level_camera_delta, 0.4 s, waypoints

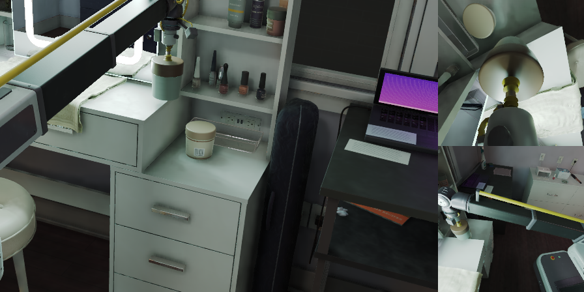R -97 515 1574, 0 100 0, -54 0 -84, 0. Camera 811, 4 44 90, 100 -9 0

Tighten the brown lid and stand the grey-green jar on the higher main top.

R425500519500500500500
